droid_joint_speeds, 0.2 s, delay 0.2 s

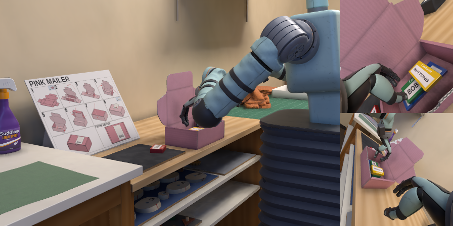R joints 11 51 -9 127 76 -73 19, 428 -229 884, 14 11 -98, 76 62 18, 40, tips 13 13 105, 18 66 105, 4 66 105. L joints 47 18 -51 104 48 -115 102, 479 8 837, 0 0 -100, -100 1 0, 29, tips 13 -19 105, 18 -62 106, 3 -58 106. Torso joints 240. Base. Camera -341 1462 1196, 52 -83 -19, -85 -53 0

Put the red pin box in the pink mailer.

[0.00, 0.00, 0.00, -0.01, 0.00, 0.01, -0.01, 0.50, 0.000, 0.000, 0.000, 0.000, 0.000, 0.000, 0.000, 0.000, 0.000, -0.36, 0.49, 0.34, 0.51, 0.22, -0.22, 0.08, 0.21, 0.000, 0.000, 0.000, 0.000, 0.000, 0.000, 0.000, -0.011, -0.001, 0.001, 0.000, 0.000, 0.00]
